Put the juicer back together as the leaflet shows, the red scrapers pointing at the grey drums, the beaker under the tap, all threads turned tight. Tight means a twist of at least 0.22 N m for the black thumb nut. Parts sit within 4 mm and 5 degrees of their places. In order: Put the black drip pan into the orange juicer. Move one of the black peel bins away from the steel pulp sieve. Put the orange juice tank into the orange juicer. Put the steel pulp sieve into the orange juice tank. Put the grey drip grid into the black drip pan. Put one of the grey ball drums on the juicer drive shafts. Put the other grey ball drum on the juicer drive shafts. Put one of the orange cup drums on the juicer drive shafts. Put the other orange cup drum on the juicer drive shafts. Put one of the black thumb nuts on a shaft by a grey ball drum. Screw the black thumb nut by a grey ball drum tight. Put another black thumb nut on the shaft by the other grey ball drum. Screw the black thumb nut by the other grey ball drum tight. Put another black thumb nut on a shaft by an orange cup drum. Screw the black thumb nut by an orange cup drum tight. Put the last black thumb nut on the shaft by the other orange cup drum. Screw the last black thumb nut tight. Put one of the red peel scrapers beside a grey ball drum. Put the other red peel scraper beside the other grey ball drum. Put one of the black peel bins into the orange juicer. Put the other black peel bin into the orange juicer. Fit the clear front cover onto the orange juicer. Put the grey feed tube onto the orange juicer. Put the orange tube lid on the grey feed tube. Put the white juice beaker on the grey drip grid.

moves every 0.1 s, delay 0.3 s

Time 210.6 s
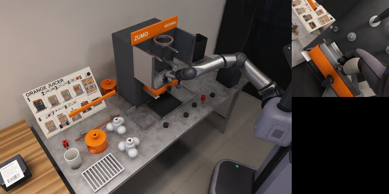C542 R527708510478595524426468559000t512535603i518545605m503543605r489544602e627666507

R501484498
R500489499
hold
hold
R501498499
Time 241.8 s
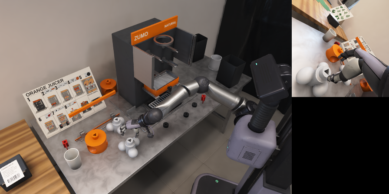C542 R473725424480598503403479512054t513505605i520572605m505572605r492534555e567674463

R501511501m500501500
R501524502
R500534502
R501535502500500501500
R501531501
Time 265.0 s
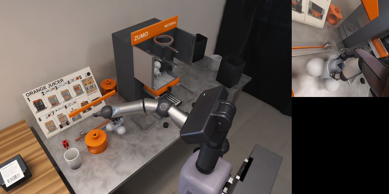C542 R451742463500600500532500595037t512514605i520564606m505564604r492534553e518684431

R501466499
R501473499r500500498
R501484499
hold
R500495499r500501498
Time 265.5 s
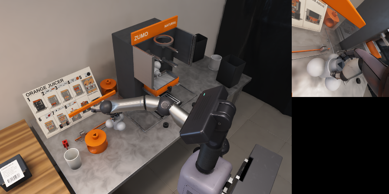C542 R451732463500600500532500595035t512515604i521565606m505561604r492534550e519680430

hold
hold
hold
R504496499498500502500r500501499
R509493498496501506500
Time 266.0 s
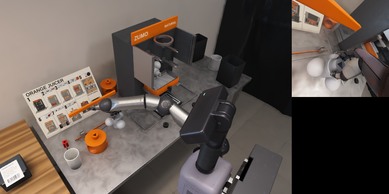C542 R451729463500600500533500595035t512515604i521565606m505561604r492535547e519679430

R519487498491504512500
R529483496487506518500
R540481496484509522500
R546482495483511525500
R551484495484514525500
R554486496484516525500t503528491i498482496m499488497
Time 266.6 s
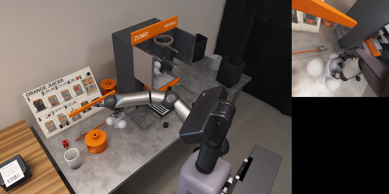C542 R455727463489599492535511593035t512515604i521565606m505561604r492536546e528674437

R557488497484518524500t503526491m499486496
R559489498485519524500
R561489499485520524500
R561489500486520524500
R561489503487521523500
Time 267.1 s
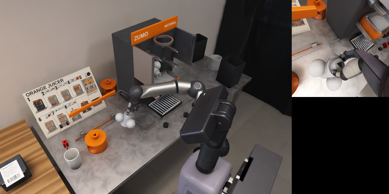C542 R474721461453585478542544580028t512520604i520560605m504561604r492536546e561671451

R562489505487522522500
R562489508487523521500
R561488510488523521500
R561487512488524521500
R560486515489524521500
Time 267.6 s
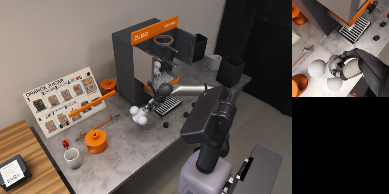C542 R498716462422560482542571556028t512520604i520560605m504561604r492536546e596685452

R559484518489525520500
R558483522489526519500
R556482525490527518500
R554481529491528517500t502527491
R552479533492528517500
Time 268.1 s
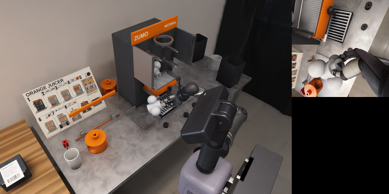C542 R522710468405532504532590531028t512520604i520560605m504561604r492536546e618711439

R549477537492529516500
R545475541493530515500
R540475545494530514500
R534474548495530512500
R527475548496529510500
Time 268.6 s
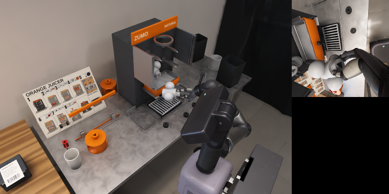C542 R544701481408511537516598509028t511520604i520560605m504561604r492536546e623724429

R519479540498524508500
R512485530499517505500
R506491517500510503500
R502495508
hold
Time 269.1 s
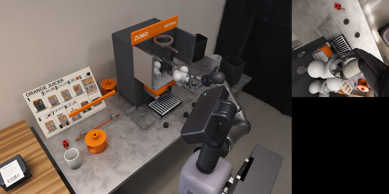C542 R559691500429502570501600498028t511520604i520560605m504561604r492536546e622721432

hold
hold
R499499500501501501500
R498499500501503502500
R497498502500505503500
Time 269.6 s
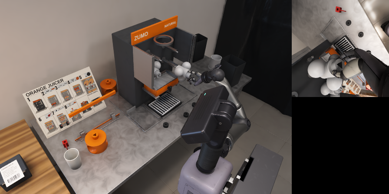C542 R561689505435501576498600498028t511520604i520560605m504561604r492536546e621718434

R496498502500506504500
R495498502500505504500
R496499502500504503500
hold
hold
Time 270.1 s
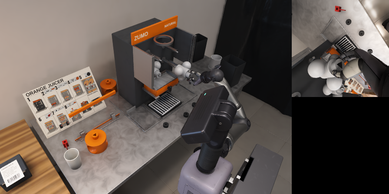C542 R560689506438499579496600498028t511520604i520560605m504561604r492536546e621718434

Rt505527491i498485496m501486495
hold
hold
R498498500
R497498501
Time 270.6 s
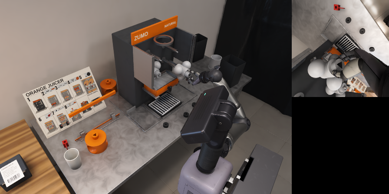C542 R560689507441498581493600498028t511519604i520560605m505561604r492536546e621718434

R495498503
R495498504
R494499505
R494499505
R494499505
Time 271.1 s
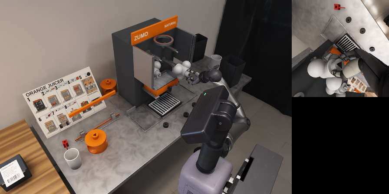C542 R559689508441498581493600498028t512519604i520560605m506561604r492536546e621718434

R494498504
R494498504
R495499505
R495499505
R495499505
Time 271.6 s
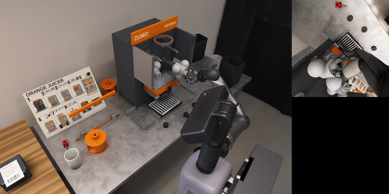C542 R557689510441498581493600498028t512519604i520560605m506561604r492536546e620716436

R495498504
hold
hold
hold
R499499499
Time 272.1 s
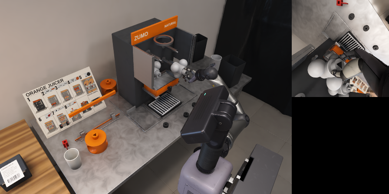C542 R555689512441498581493600498028t512519604i520560605m506561604r492536546e620714437

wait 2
R496499502
R492499507
R485498515
R478498524
R472498530
R470498533
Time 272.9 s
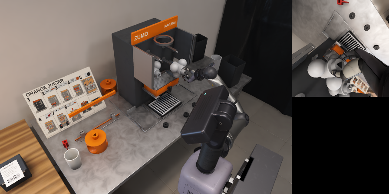C542 R554689513441498581493600498028t512519604i520560605m506561604r492536546e619713438

R472498529
R478498523
R485498516
R491499510
R495499505
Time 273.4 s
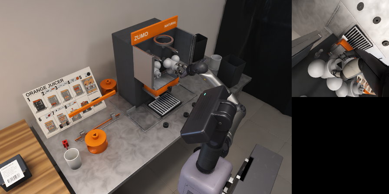C542 R544689525441498581493600497028t512519604i520560605m506561604r492536546e614702444

hold
R499498500
hold
hold
R499498500500500500500t503518495i499490498m499490497
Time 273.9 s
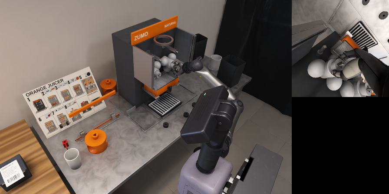C542 R540689530441498581493600498028t512519604i520560605m506561604r492536546e611698446

Rt501504499i500498499m500498499
Rt500499500i500501500m500501500
Rt500498500i500502500m500502500
Rt500496500i499503500m500503500
Rt500493500i499504500m500505500r500500501
Rt501491500i499508500m500510501r500499504
Rt501494500i500508500m500511501r500499505
Rm500510501r500500505
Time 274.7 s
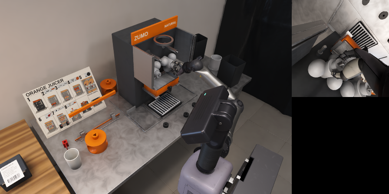C542 R540689530441498581493600498034t511517604i521563605m505564604r492536546e610698446

Ri500500499m500508501r500499505
R499500499i500498500m500498500
R501500496m500493500
R504500494r500500501
R508499490m500496500r500500501
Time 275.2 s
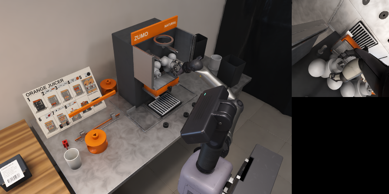C542 R540689530441498581493600498053t512509604i520572605m506577605r492535553e610698446

R512499486
R516499480
R518499478
R516499481
R512499486
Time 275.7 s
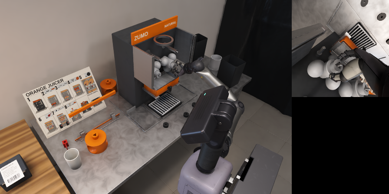C542 R542689527441498581493600498049t512509604i520570605m505570605r492534555e612700445

hold
R502499496
hold
hold
hold
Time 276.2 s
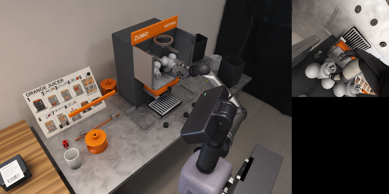C542 R548689521441498581493600498048t512509604i520570605m505570605r492534555e616707442

B499505500
B498517500
B497532501
B496545501
B495554501
B494558501
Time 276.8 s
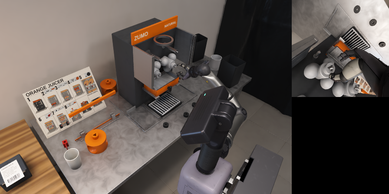C542 R547689519441498581493600497048t512509604i520570605m505570605r492534555e615707439

B494557502
B495552502
B496543501
B497530500
B499515500
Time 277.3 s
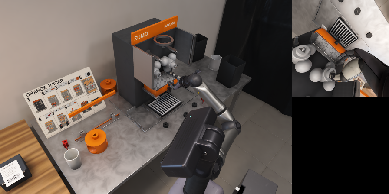C542 R530688494441498581493600498048t512509604i520570605m505570605r492534555e599707416

hold
hold
hold
hold
hold
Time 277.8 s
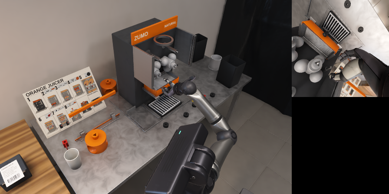C542 R522689483441498581493600498048t512509604i520570605m505570605r492534555e591707404

hold
hold
R500499496497502501500t500496500i500504500m500504500
R500499492492505502500
R497500486485509504500m500503500
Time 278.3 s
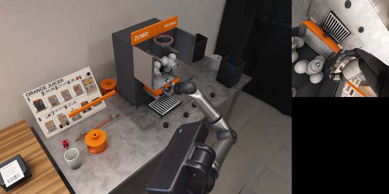C542 R522689483441498580493600498048t512509604i520570605m505570605r492534555e591707405

R492502481479513505500
R484505477475516506500
R476508475474517506500
R468511475473518506500
R462512474473519506500
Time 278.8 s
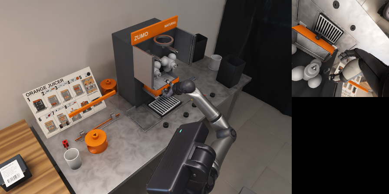C542 R521690479449509586487598482056t512505604i520574605m506574605r492534555e590705406

R457514474473519506500
R452516474474520506500
R448516475474520507500
R445517475474520507500
R443517476475521507500
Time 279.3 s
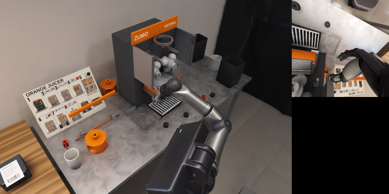C542 R508695469470539587470583453056t512505604i520574605m506574605r492534555e583694410

R443518476475521506500
R442518477475521506500
R441518477475521506500
R441518478476522507500
R441518478476522507500
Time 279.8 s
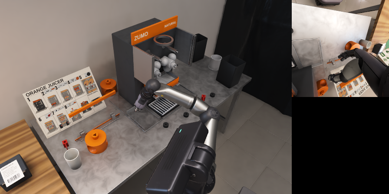C542 R486704460489566574447559439056t512505604i520574605m506574605r492534555e568681415

R442517479477523507500
R442517479477523507500
R442517480478523507500
R443518480478523507500
R443519480478524507500
